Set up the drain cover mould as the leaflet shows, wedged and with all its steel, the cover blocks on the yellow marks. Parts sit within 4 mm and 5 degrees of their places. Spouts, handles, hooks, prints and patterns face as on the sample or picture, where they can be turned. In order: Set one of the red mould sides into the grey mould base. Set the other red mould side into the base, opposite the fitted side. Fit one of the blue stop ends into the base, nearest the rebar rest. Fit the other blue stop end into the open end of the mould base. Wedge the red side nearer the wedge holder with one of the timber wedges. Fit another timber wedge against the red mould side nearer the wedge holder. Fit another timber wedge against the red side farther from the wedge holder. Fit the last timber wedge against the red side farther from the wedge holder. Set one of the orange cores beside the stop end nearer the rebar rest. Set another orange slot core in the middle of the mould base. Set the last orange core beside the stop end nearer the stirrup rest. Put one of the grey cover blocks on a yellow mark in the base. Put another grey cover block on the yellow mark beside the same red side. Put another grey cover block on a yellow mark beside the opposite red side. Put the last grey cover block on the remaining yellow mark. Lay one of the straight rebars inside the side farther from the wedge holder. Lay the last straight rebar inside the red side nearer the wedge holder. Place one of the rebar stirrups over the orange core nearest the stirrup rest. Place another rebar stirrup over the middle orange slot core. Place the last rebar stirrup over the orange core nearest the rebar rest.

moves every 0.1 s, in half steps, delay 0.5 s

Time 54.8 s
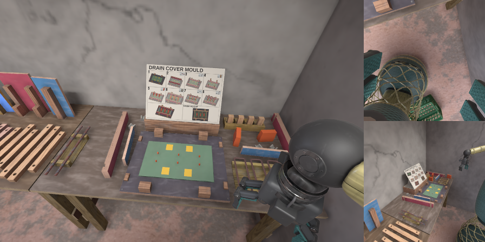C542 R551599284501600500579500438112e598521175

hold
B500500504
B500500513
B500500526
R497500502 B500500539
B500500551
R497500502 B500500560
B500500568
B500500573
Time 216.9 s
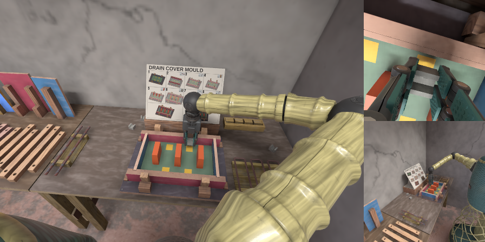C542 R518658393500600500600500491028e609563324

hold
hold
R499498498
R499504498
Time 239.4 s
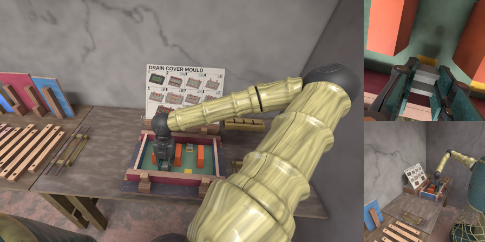C542 R488662360500600494600500491028e594551340

R499520498498498501500
R499526498
R500526500500500500500
R500522500
R499514498500500500510
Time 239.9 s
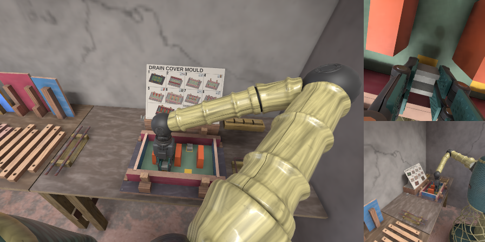C542 R488663360499600494600500491028e594551341

R499506498500500500508
hold
hold
hold
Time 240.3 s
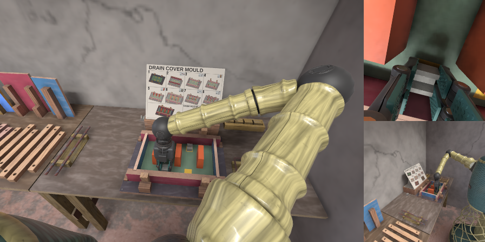C542 R488668360499600494600500491028e592553343

hold
R499486498
R497468500e512492489
R494442499e512482483
R487420500500504500508e505470484
R469408499502510499500e494460495
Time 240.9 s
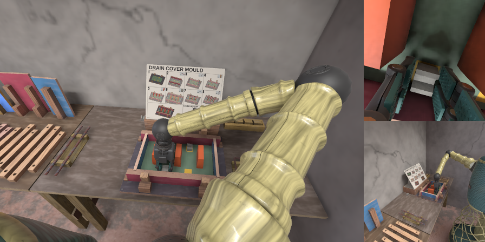C542 R488669360499600493600500491036e592553343

R449412499502516499500e472454513
R424434500502524499500e442450539
R407458503502532499500e416454558
R398482514503536498500e399462569
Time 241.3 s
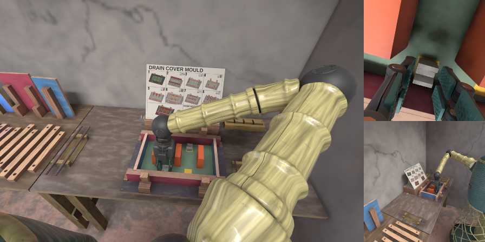C542 R487657360499600494600500490040e594549340

R400494530503536498500e395472567
R414500555503536498500e405482557
R428500580506536498500e417486546
R444502595506536498500e434496535
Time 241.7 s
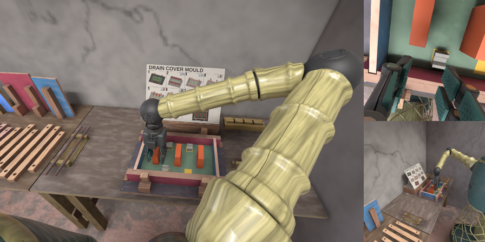C542 R475644360499600496597500477044e583539347

R457500603506538498500e443500528
R468500610505538496500e447500525
R476500611506536495500e448502524
R483502613506536495500e453504521
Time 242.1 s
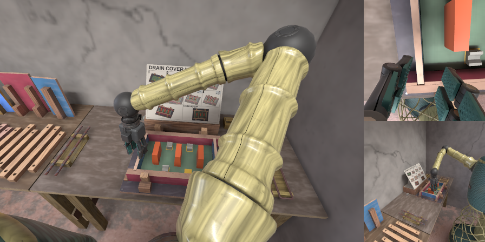C542 R454642371501600499586499449044e562534360

R488500614506536495500e450506520
R491500614505536494500e450508520
R493500613504538495500e448512521
R493502613504538495500e446516521
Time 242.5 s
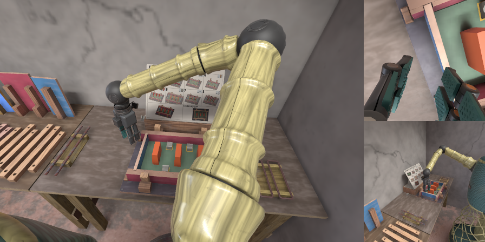C542 R446642393504600501569498427044e550534366

R493502613504536495500e443518521
R496504614504536495500e438522521
R496508614504534495500e437532523
R496516604502528496500e438540521
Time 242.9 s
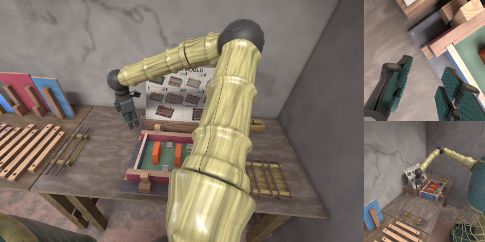C542 R443642417508600501546498411044e539536370

R497520595503520498500e442542519
R500526573503512498500
R504530552503506498500
R505528529
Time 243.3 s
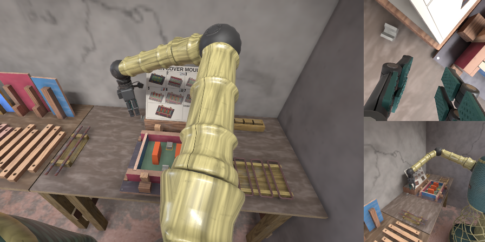C542 R442642441512599499521497402044e525542375

R505522514503500500500
hold
R503502500
hold
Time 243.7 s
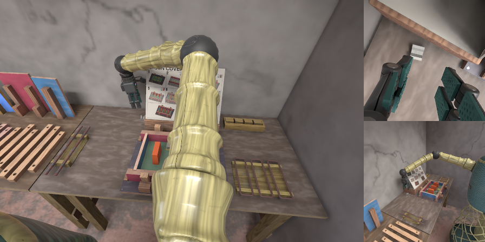C542 R441647456513599498511497401044e514550378

hold
R503512498500496500497
R505522496500492500500
R505530496
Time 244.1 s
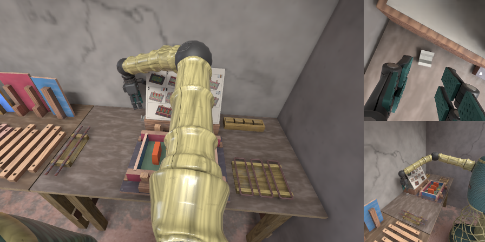C542 R441650458513599499510498401044e514552379

R503538498498496501500e501524504
R508566497e499544508
R512588499500498500500e498552507
R510580497e496544505
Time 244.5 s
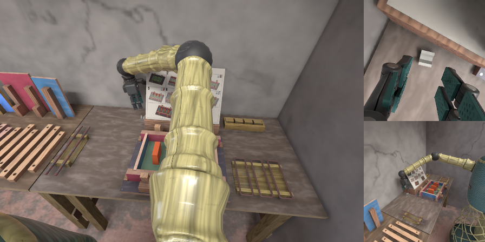C542 R442652458513599500512498401041e514552379

R504550499e495528504
R502524499e497516502
R502516499e498510501
Re501508502
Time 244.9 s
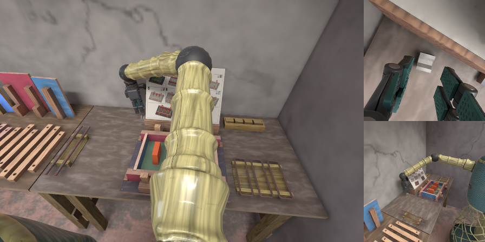C542 R444666458513599499515497401041e514560380

R502504499
hold
R499498498500500500482
hold
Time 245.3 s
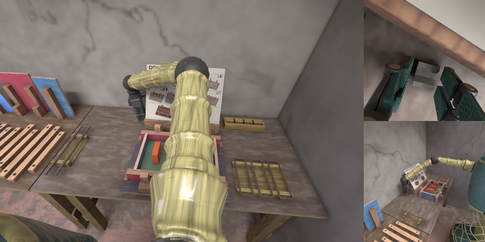C542 R444674458513599499515497401041e513565381

hold
hold
hold
hold
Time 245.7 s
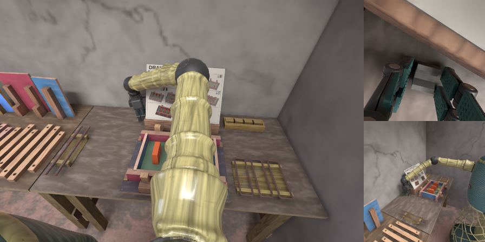C542 R445675457513599499515497401041e513565381

R497486500
R496470501
R493444500
R489422498500498500500e506458495
R487402500500496500500e510450493
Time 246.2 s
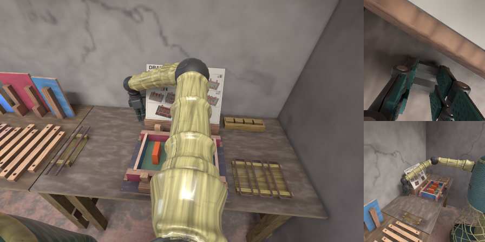C542 R445675457513599499515497401028e513565381

R488396497499494498500e504446492
R488394491499490498500e509440488
R490398480500486500500e518440487
R497414462500482500500e532444483
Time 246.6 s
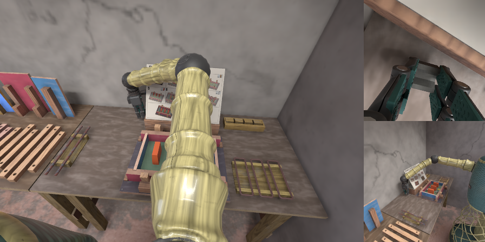C542 R443664458512599500516498401028e514559380

R505434444500478500500e546448481
R512464423500476500500e559456478
R520486407497474500500e566466478
R523498398497472500500e568472477
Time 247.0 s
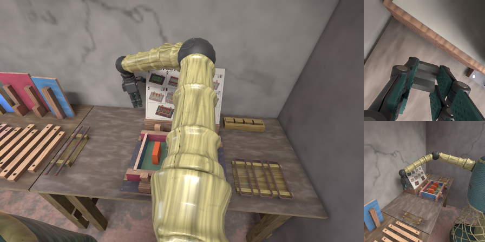C542 R441642455513599501523498403028e517546377

R524500396498472501500e568474474
R526502395498472501500e565480473
R528502394497470500500e567482472
R533502397499472498500e564486472
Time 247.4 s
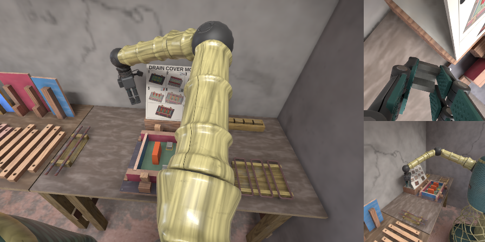C542 R443632440513599504540498408028e529536373

R538502398500472500500e567488469
R545502401498472501500e572492466
R550500404497472500500e575496463
R556502408497472500500e577500459
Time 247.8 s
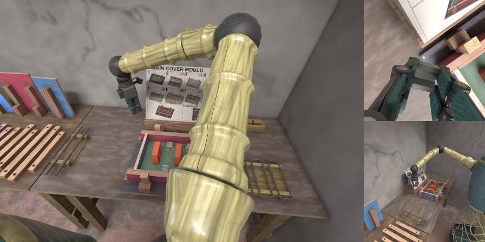C542 R449632418511599507559499419028e543531367

R561502411497472500500e582506456
R569500415500470500500e589510448
R575500420500472500500e591514441
R579502428498472501500e593522434
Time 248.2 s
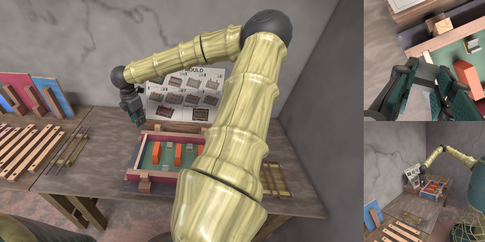C542 R458633397509599510575500433028e559529359

R582502433497472500500e600532427
R587500439499472498500e603542417
R593502444499472498500
R592502453499474498500
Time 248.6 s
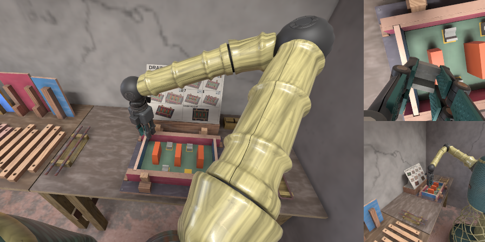C542 R474633377506599512588500453028e577530348

R587504459500476500500
R582522466499478498500
R575542470499480498500
R556562481499486498500
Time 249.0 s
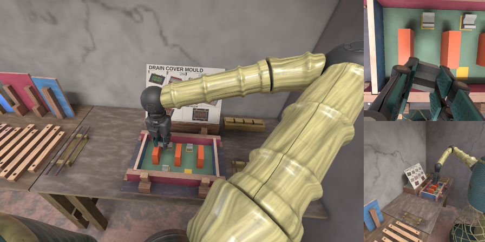C542 R493633364503599513596500473028e600539329

R538576487500492500500
R518572491
R506558495500498500500
R502540499
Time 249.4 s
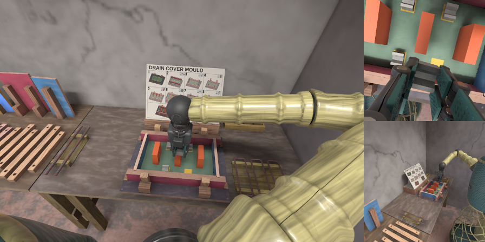C542 R509637358501599513599500487028e618556308

R500526500
R500512500
hold
hold
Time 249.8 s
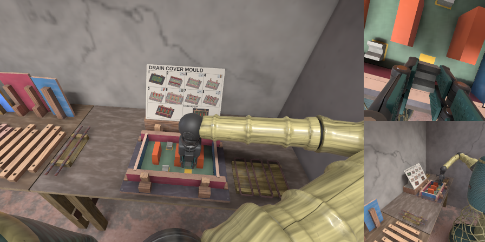C542 R514653356501599513600500491028e621564304

R500510500502500499500
R504524502
R504538502e494504512
R500546500e492502519
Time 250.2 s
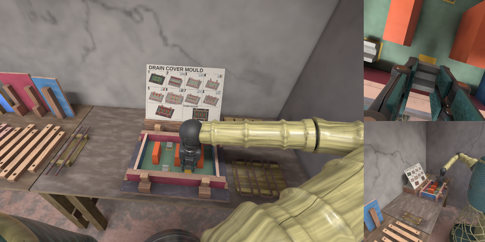C542 R514656356501599513600501491028e620564305

R499542498e489504518
R500532500e491502514
R500520500e493502510
R499514498500500500510e496502508
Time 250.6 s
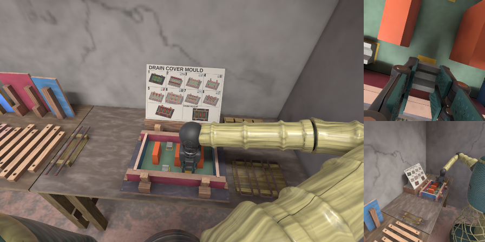C542 R515661356501599513600500491028e620564306

R499508498500500500508
hold
hold
hold
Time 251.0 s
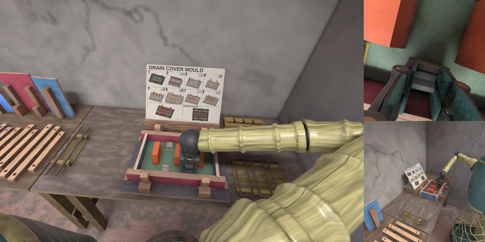C542 R515668356501599513600500491028e618564310

hold
R499486498
R497468500
R496440501
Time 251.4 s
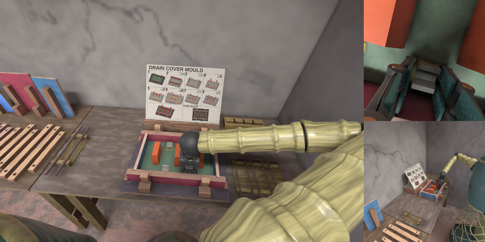C542 R515669356501599513600500491037e618565310

R490418500500500500497
R468410501
R444414502499500498500
R421434505
R404452505497500500500e420414603
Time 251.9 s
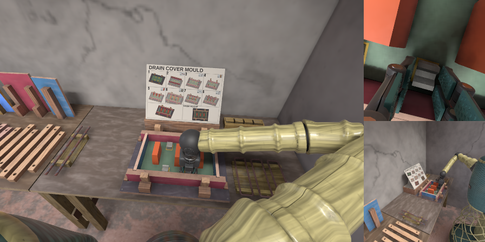C542 R514662356501599514600500491036e619564307

R395470504497500500500e406422611
R391484505497500500500e392430612
R388494507496500501500e382440606
R385498507e381454598
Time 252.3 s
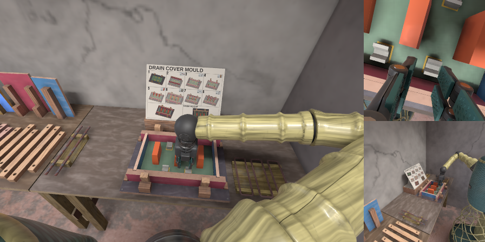C542 R506646357501599514600500491033e613553316

R386500506497500502500e381466588
R386500506497500502500e384474578
R388500507497500502500e383482568
R386502506497500502500e381488562
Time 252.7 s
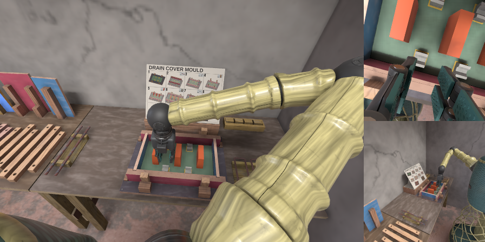C542 R481641358502599511600499491033e590537339

R385502507497500502500e384492555
R385502507497500502500e386496548
R386502506497500502500e390500540
R388500507497500502500e390502533
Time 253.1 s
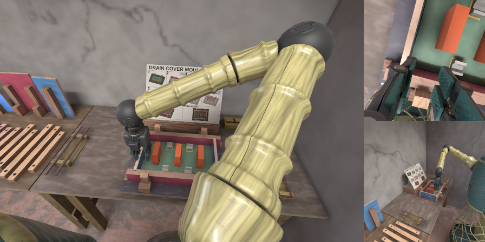C542 R457640359502600509600499491033e564531357

R385500507497500502500e390510530
R388502507e397514526
R389500506498500501500e397514520
R388500507497500502500e396518516
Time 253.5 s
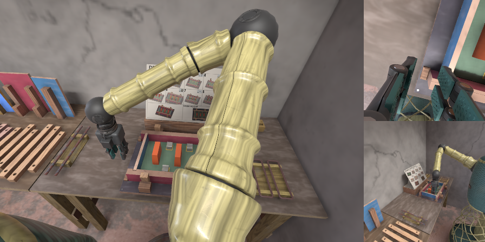C542 R433641360501600506600499491033e539529368

R388504507e398518512
R388508507498500501500e399522509
R390518508498500501500e401526505
R393528508e401536502
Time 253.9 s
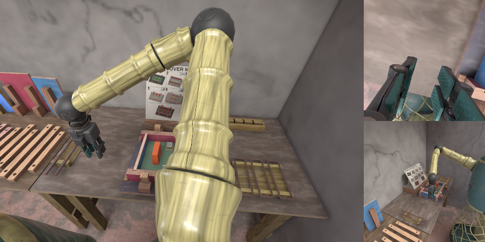C542 R412641361501600504600499491033e515531373

R409544506500500503500e413540501
R426556506e426548501
R452560503e450548503
R477556502
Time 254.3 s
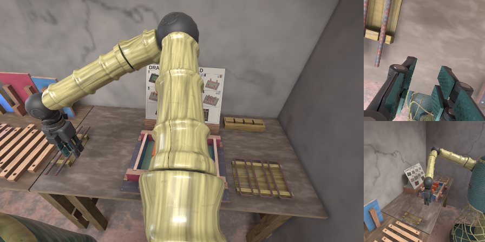C542 R387642363501600502600499491033e493536375

R491542502
R497526502
R498512501
hold
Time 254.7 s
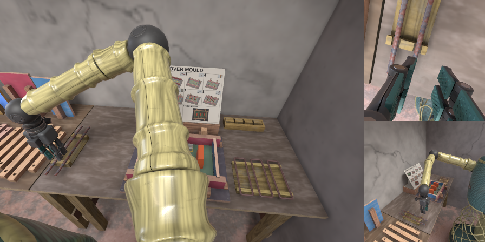C542 R369652364501600501600499491033e476545376

hold
hold
R502502513
R503506530
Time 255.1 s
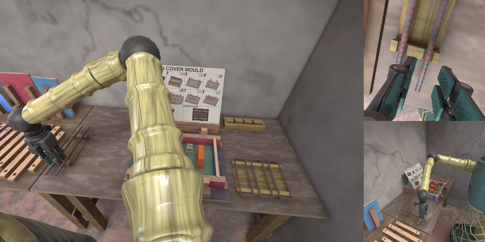C542 R367660364500600501600500491033e474549376

R507510555e512518506
R508512577e517530510
R509514588e517532510
R507516585500500500500e512524506
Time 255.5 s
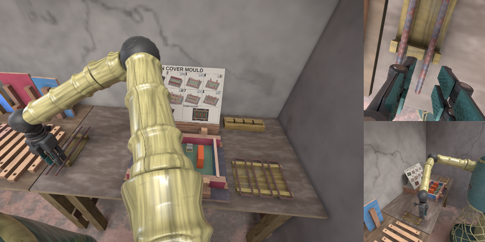C542 R367660365500600501600500491033e474549376

R506520568e504526505
R505522549
R503528528
R502534509
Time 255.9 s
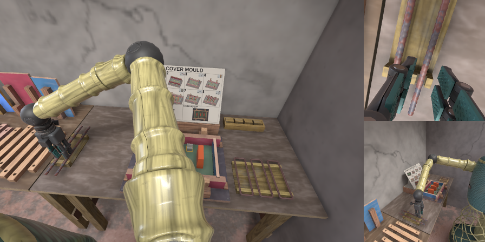C542 R368662380500600501600500491033e477554377

R498530501
R499520498
R499510498
hold
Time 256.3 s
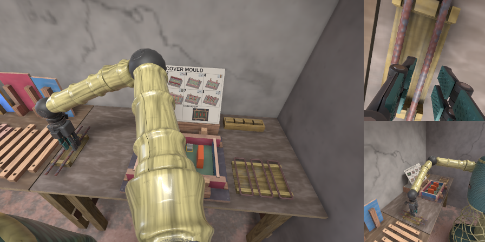C542 R370667391500600500600500491033e478559378

hold
R502500499500500500474
hold
hold
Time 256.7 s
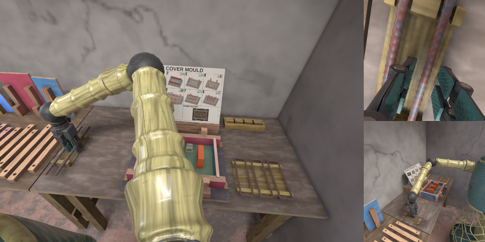C542 R369672391500600501600500491033e476561378

hold
hold
R499498498500500500496
R499498498500500500504
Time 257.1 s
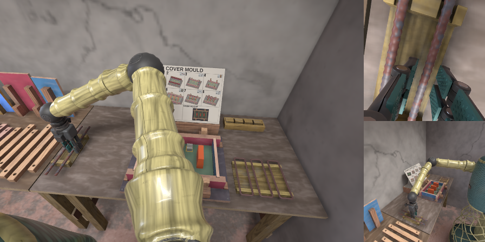C542 R370672391500600501600500491011e476561378

hold
hold
hold
hold
R500486500e506498501
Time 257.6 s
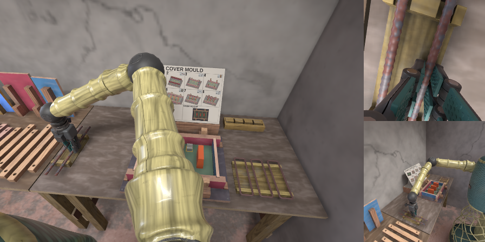C542 R370672391500600501600500491011e476561378

R500468500e510486500
R506440498500498500500e520468500
R517416492500496500500e532448499
R539412485500490500500e552438499
R563420477499482498500e570444500
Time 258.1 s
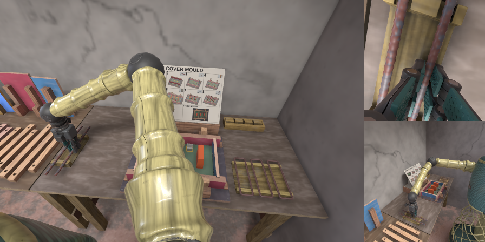C542 R370671391500600501600500491011e477561378

R581440471499474498500e583456500
R591460468499468498500e592466498
R597476466499462498500e595472496
R601486464498462497500e594480494
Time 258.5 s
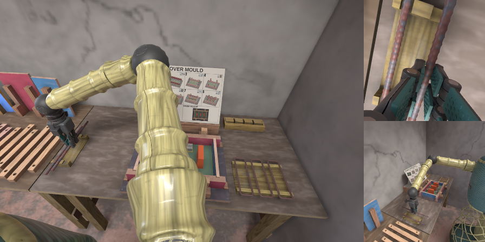C542 R374656390500600501600500495011e484551378

R602492463498462497500e594486492
R607498462499462498500e599490488
R607500462499462498500e601492484
R607500462498462497500e598494481
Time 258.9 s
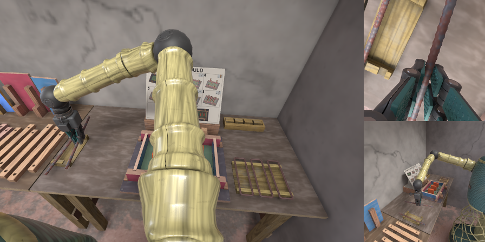C542 R395647382500600502598499521011e503543378

R605500463499462496500e598494476
R606500465500460497500e601496471
R607498466499462498500e602500466
R609498468499462498500e603502460
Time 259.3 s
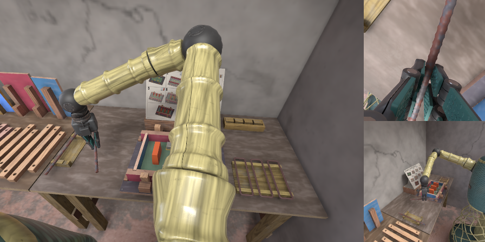C542 R414646375501600502589499545011e524540375

R610500470500462497500e608504454
R608500471500462497500e606504448
R609500472500460497500e610508440
R608498476499462498500e614514432
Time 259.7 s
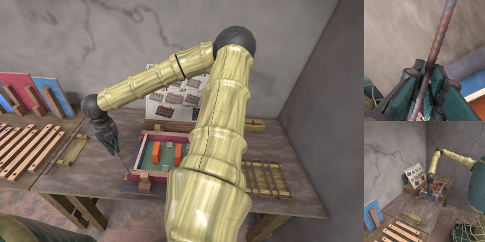C542 R437646368501600503573497568011e546540369

R608500481499462498500e615522423
R610500487500462497500e618528414
R611504491500464497500
R610510497502466499500
